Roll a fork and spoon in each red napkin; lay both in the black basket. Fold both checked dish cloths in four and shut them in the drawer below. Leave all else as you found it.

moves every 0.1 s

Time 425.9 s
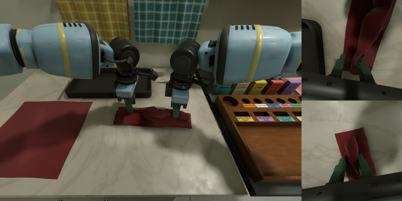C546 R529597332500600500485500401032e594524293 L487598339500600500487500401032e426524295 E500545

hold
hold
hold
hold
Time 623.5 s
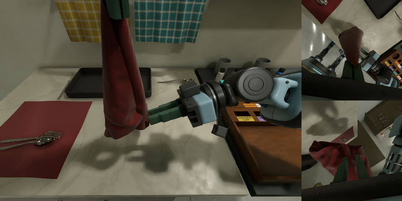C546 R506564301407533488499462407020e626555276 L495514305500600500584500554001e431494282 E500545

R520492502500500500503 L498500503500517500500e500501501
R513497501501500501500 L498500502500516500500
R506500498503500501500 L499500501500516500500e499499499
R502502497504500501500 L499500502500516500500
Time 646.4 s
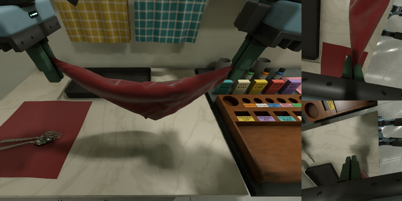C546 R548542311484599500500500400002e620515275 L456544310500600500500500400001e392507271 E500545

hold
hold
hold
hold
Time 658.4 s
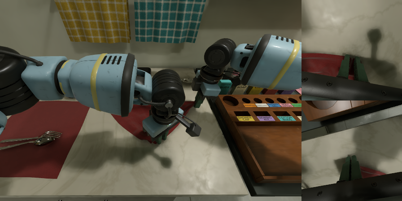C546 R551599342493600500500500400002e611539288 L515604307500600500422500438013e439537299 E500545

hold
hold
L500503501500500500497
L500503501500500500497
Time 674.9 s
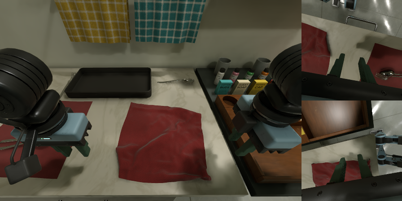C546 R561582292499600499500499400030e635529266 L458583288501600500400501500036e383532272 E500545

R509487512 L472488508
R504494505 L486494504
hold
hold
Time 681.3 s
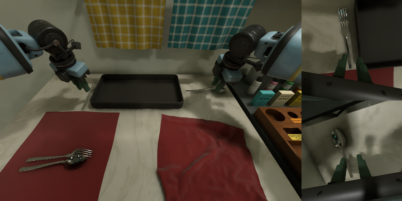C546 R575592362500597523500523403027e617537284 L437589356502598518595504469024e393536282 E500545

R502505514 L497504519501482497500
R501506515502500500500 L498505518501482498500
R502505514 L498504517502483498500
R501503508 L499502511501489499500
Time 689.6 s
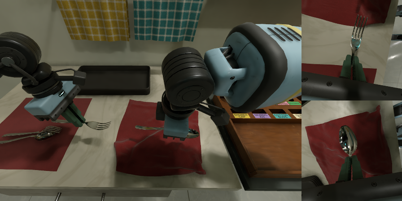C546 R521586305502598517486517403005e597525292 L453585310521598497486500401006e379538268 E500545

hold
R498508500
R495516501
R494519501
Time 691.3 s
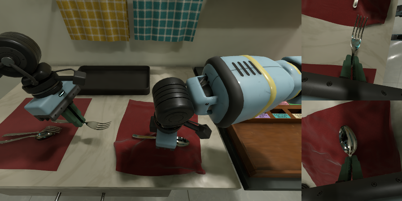C546 R517601306502598517486517403005e592534296 L453584310520598497486500401006e378538268 E500545

R500503500
hold
hold
hold
R500500500500500500519
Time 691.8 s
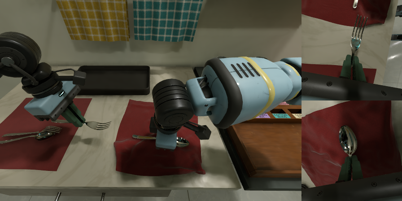C546 R517602306502598517486517403005e592534296 L453584310520598497486500401006e378538268 E500545

hold
hold
hold
R500496499
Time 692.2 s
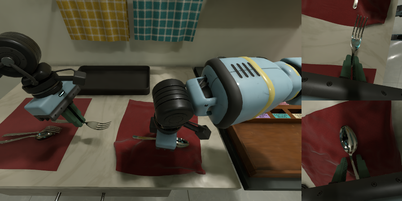C546 R517602306502598517486517403024e592534296 L453584310520598497486500401006e378538268 E500545

R500488498e500489499
R500481497
R500480497
R509483496499503500500
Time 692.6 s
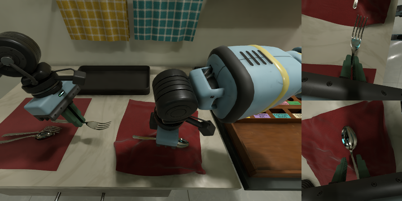C546 R517595305502598517486518403024e593529295 L453584310520598497486500401006e378538268 E500545

R524489493497509501500
R535493491496513502503
R538494490496515502500
R537494490496515502500e536498481
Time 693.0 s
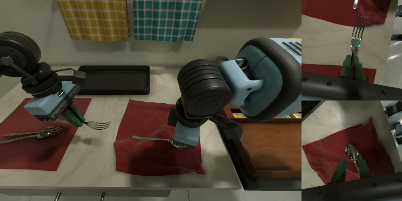C546 R530591301502599512469512406027e606529290 L453584310520598497486500401006e378538268 E500545

R537494490495514501500e535497479
R537494491495514501503
R537494491496515502500
R536495490496515502500
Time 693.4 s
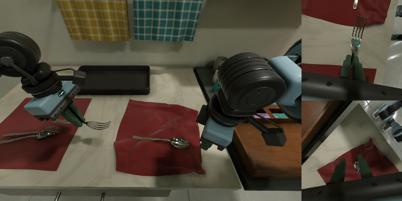C546 R546588297501600505448505415030e622529279 L453584310521598497486500401006e378538268 E500545

R536494490495514502500
R528495493496511501500
R513498497
hold
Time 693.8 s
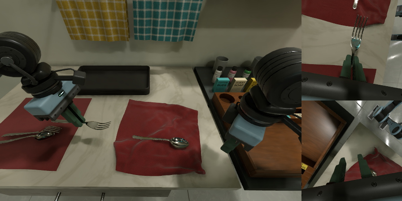C546 R558586294499600500435500424030e631531270 L453584310520598497486500401006e378538268 E500545

hold
hold
hold
L515501499500501500500
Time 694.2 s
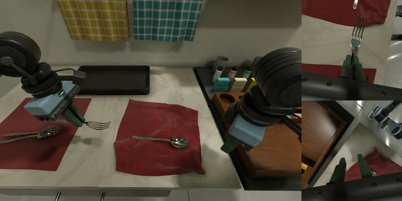C546 R558586294500600500436500423030e631531270 L453584310520598497486500401006e378538268 E500545

L529503499
L535504499500502500500
R501500500 L535503498500502500500
L535503498500502500500e524495521
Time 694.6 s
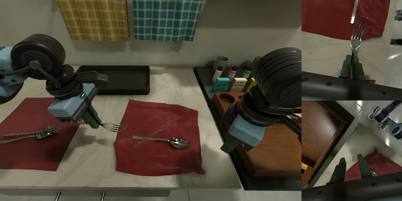C546 R558586294500600500436500423030e631531270 L467586309520598496483500401006e387538277 E500545

L534503498500502500500
L535503498500502499500
R500501500 L535504498500502499500
L534503499
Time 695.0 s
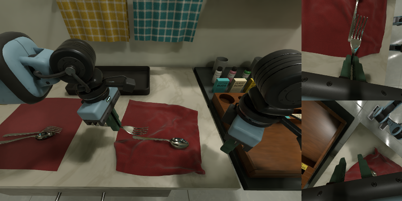C546 R558587294500600500436500423030e631531270 L482588309520598495480499402006e398538286 E500545

L534503498501502500500
L531506498
L528508498
L525509497e523502510
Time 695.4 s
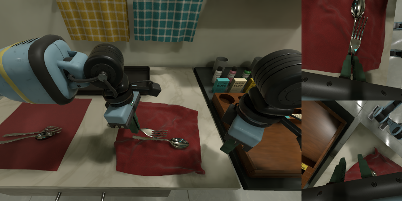C546 R558587294500600500436500423030e631531270 L496590308520598496478500402006e410538292 E500545

Re500497499 L525509497e523502509
L525509498e522503508
L526509498e525502508
L526510497
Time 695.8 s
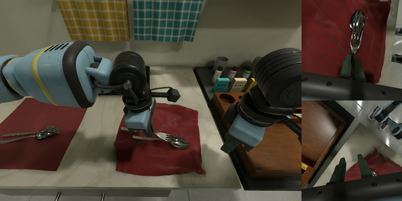C546 R558586294500600500436500423030e631530270 L507594307520598496478500402006e420538296 E500545

L524508498
L514505498
hold
hold
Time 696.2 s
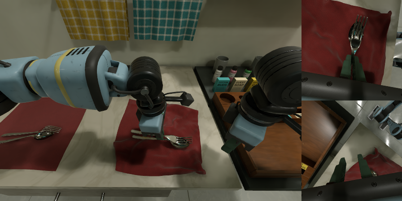C546 R558586294500600500436500423030e631529270 L514596306520598496479500402006e426539298 E500545

hold
hold
hold
L500504501
L500508502
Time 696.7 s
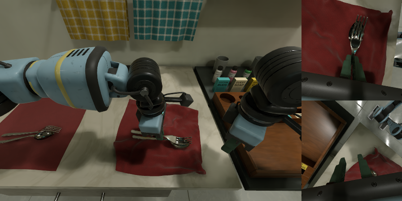C546 R558586294500600500436500423030e631529270 L514597306520598496479500402006e426540298 E500545

L501507501
hold
L500500500
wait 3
L500501500
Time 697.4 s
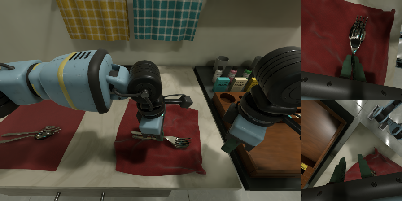C546 R558586294500600500436500423030e631529270 L514598306520598496478500402006e427541298 E500545

L500503500
L500504500
L500504500
L500504500
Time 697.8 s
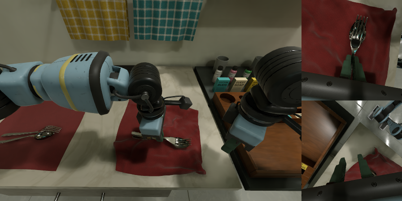C546 R558586294500600500436500423030e631529270 L514600306520598496479500402006e427542298 E500545

L500504500
L500500500
hold
hold
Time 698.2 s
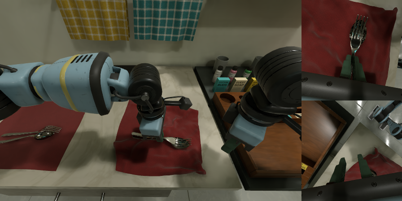C546 R558586294500600500436500423030e631529270 L514600306520598496478500402006e427542298 E500545

hold
hold
hold
hold
L500500500500500500520
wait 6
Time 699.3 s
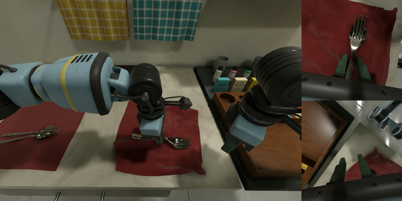C546 R558586294500600500436500423030e631529270 L514600306520598496478500402026e427542298 E500545

hold
hold
L499494500
L497486500
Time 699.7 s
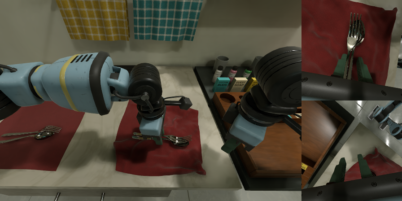C546 R558586294500600500436500423030e631529270 L514599306520598496479500402026e426541298 E500545

L497481500
L497480500
L488485497500505501500
L476492492501511503503
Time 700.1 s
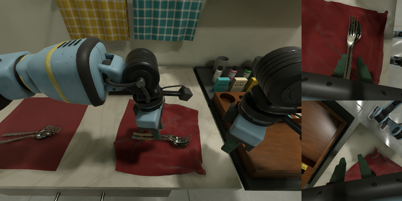C546 R558586294500600500436500423030e631529270 L511591306520598495476500403026e424538297 E500545

L469496489502515504500
L468496489503517504500
L468496489503516504500
L469496489502516504500e479493491
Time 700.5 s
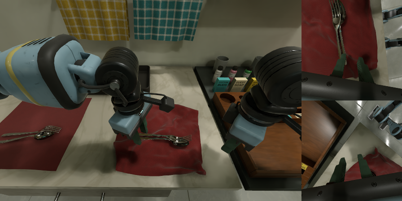C546 R558586294500600500436500423030e631530270 L497589301513599496454502411029e414536294 E500545

L469497489502516504500
L468497489502516505500
L468496489502516505500
L468496489502517504503
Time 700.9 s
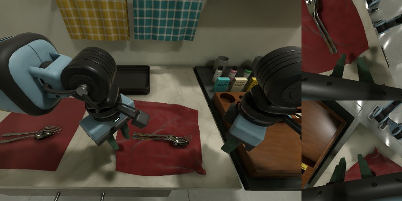C546 R558585294500600500436500423030e631529270 L484588296506600497433502425029e404534289 E500545

L469497490502517504500
L469497490502516504500e478496486
L478497493502511503500
L491498497
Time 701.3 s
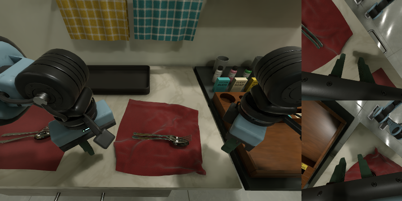C546 R558585294500600500436500423030e632529270 L471586292501600500418500442032e395533283 E500545

L499500500
hold
hold
R496502497500505500500 L504502497500504500500
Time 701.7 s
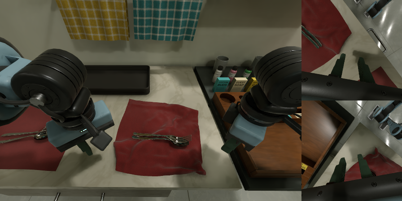C546 R558586294500600500436500423030e631529270 L471586292500600500418500442032e394533283 E500545

R491504494500512500500 L509504495500509500497
R488505493500516500500 L512505494500512500500
R487506493500516500500 L513506493500512500500
R488506492500516500500 L512506493500512500500
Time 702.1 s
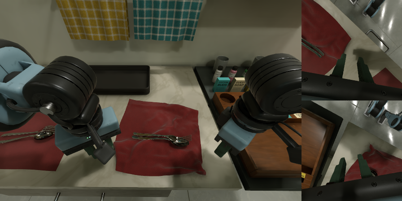C546 R553588291500600500421500438030e628529273 L476588289500600500410500456029e399534286 E500545

R488506491500517500500 L512506493500513500500
R487505492500517500500 L513505493500512500500
R487505493500516500497e490496509 L513505493500512500500
R488506493500516500500e490494508 L512506494499512500500
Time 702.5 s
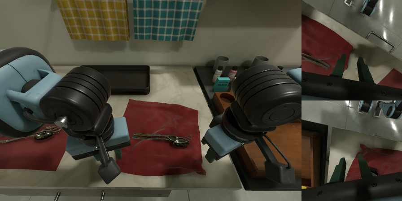C546 R548590287500600500408500460027e624529277 L481591286500600500403500474029e404536289 E500545

R488506492501516501500e491497507 L512506493499512500500
R488507493500515500500 L511507494500511500500e513501506
R488508494500512500500 L510508496500508500500e510501505
R488508496500511500500 L509509497500506499500
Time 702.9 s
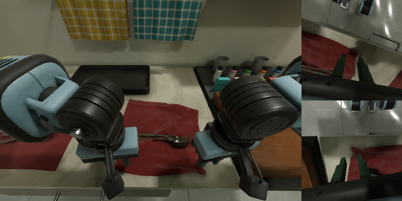C546 R542593284500600500402500481027e619527281 L486593284500600500401500489029e410536292 E500545

R488509496500511501500 L509510497500506499500
R488510496500511501500 L508510497500506500500
R489510495500510500500 L508509497500506500500
R493506497500507500500 L506506498500504500500
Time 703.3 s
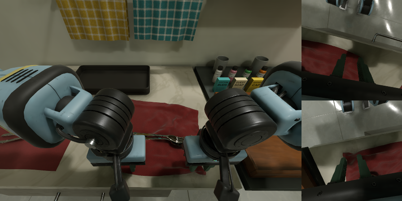C546 R537597282500600500400500498027e613529285 L490598282500600499400500498029e414539294 E500545

R497502499
hold
L500500499
hold
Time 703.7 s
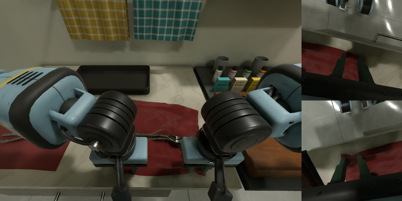C546 R536598282500600500400500500027e613529286 L491598282500600500400500500029e414540294 E500545

R500503499 L500503500
R499507498 L500507500
R499509498 L500509500
R499509498 L500509499
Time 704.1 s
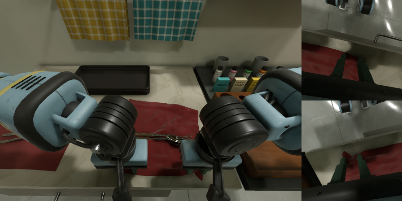C546 R536600282500600500400500500027e612531286 L490601282500600499400500500029e414541294 E500545

R500506498 L500506499
hold
L500500500500500500497
L500500500500500500508
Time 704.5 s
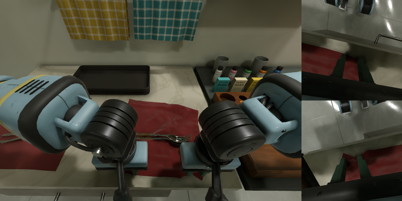C546 R536602281500600500400500500027e612532287 L491603282500600499400500500028e414542294 E500545

L500500500500500500490
hold
L500500500500500500508
hold
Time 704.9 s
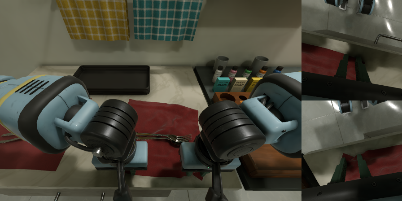C546 R536602281500600500400500500027e612532287 L491603282500600499400500500025e414542294 E500545

hold
hold
R500501500 L500501500
R500502500 L500502500
R500503500 L500503500
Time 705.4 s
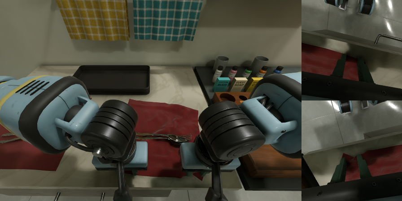C546 R536602281500600500400500500027e612532287 L490603282500600499400500500028e414543294 E500545

L500503501
R500502500 L500503500
R500503500 L500503500
hold
R500502500500500500497 L500503500500500500495
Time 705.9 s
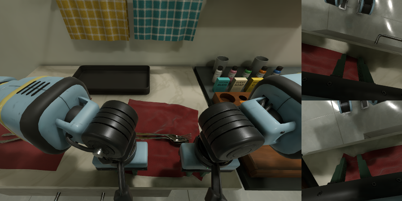C546 R536603281499600500400499500027e612533287 L491603282500600500400500500028e414543294 E500545

L501503500
R499502500500500499494 L501503500500500500496
R499502500 L501502500
R499502501500500500497 L502502500499500500497
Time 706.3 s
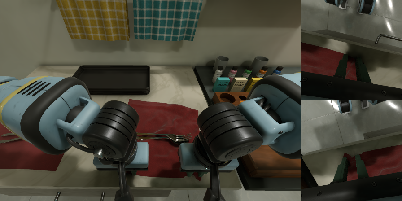C546 R536603281500600500400500500018e612532287 L491603282500600500400500500018e415543295 E500545

R498503501
R499502500500500500497 L502503500500500500497
R498502500
R499502500500500499497 L502503501500500500497
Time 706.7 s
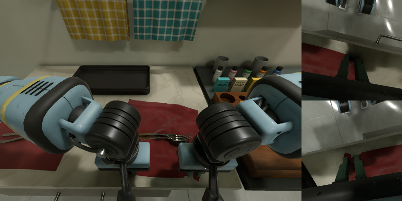C546 R535603281499600500400499500012e611533287 L492603282500600500400500500012e416543295 E500545

R499502500 L502502501
R499503500500500500497 L502502500500500500497
R498503500 L502503500
R499502500499500500497 L502503500500500500497
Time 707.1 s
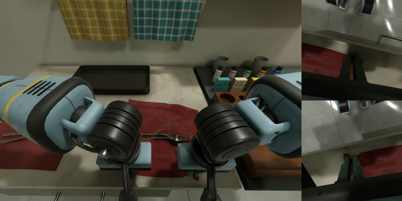C546 R534603281499600501400499500003e610533288 L493603282500600500400500500003e417543295 E500545

R499502501
R499502501500500499505 L502502500499500500504
R498503500
R498503500500500500495 L502503501500500499495
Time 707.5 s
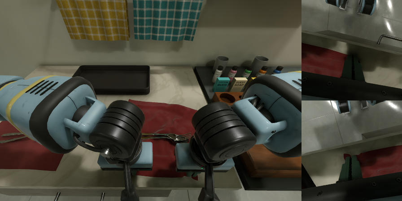C546 R533603281500600500400500500004e609533288 L493603282500600500400500500003e418543296 E500545

R498502500 L502503501
L502503500
R499502501
L501502500
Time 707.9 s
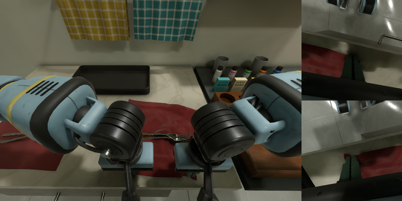C546 R533603281500600500400500500002e609533289 L494603282500600500400500500003e418543296 E500545

hold
hold
hold
hold
R501498503498501500500 L501497503497500500500
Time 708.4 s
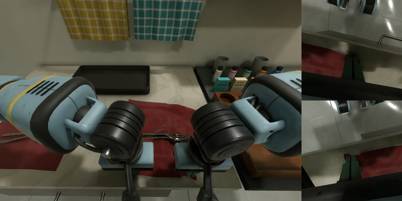C546 R533603281500600500400500500002e609533289 L494603282500600500400500500002e418543296 E500545

R501493505495501500500 L501492505494501500500
R501489505494501500500 L501488506494502500500
R501488505494502500500 L501487506494502500500
R501489507493503500500 L502488509493502501500
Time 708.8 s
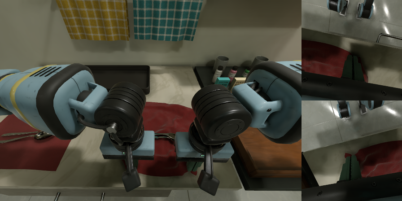C546 R533598284500600491400500503002e610532288 L494598285500600490400500503002e417542295 E500545

R502491510493503500500 L502490513493503501500
R502492511493503500500 L503491516493504500500
R502492511492504500500 L503492516492504500500
R501492511492504500500 L503491515492504501500
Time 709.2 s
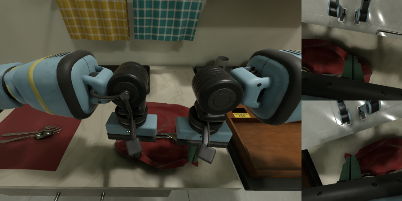C546 R534594288499598479400500508002e611532287 L495594291498598478400500508002e419542296 E500545

R501493511492504501500 L502492515493504501500
R502495512492504501500 L503495517492504501500
R503498513492504501500 L503499518491504501500
R503499513491504501500 L503501519491504501500
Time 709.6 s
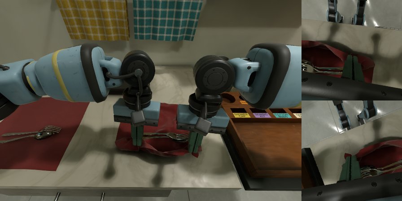C546 R535592294496594467401500514002e611534287 L496592299495594466401500514002e424543297 E500545

R502499513491504502500 L503502519491503502500
R502499513491504502500 L504502519491504502500e519501503
R502500513491503501500 L504502518492504501500e520495503
R502501512492503501500 L503504517493503501500e518492502
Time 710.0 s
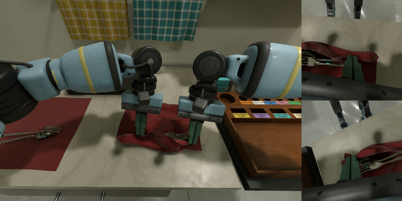C546 R536592300491589455402500519002e610537289 L498593307491589454402500519002e432544299 E500545

R501503511494503501500 L502506515494503502500e520493502
R501503510495502501500 L502507513495502502500e518495501
R501503510494502502500 L502507513495502501500e519498501
R501504511494503502500 L502507514494502501500e521500500
